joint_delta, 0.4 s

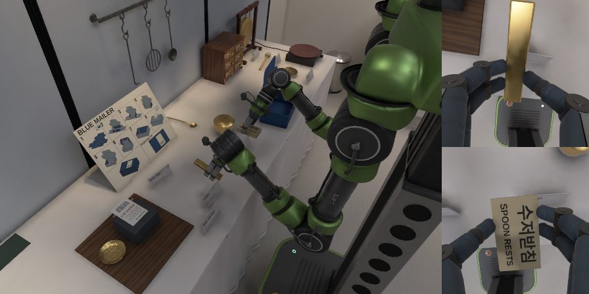R joints -2 -3 131 40 -102 102, 476 -141 219, 37 0 -93, -1 -100 0, 46, tips 0 -31 145, 12 32 146, -12 32 146. L joints -2 -3 132 40 -101 102, 474 140 219, 37 0 -93, 0 -100 0, 16, tips 0 16 144, 12 -17 146, -12 -17 146. Torso joints 618. Base. Camera 108 788 1006, 34 -66 -67, -88 -47 1

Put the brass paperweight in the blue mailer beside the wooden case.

R502499501502499499485t500524493i500479494m500477493 L498499502498501501485t500480490i500520492m500520492 B494463504
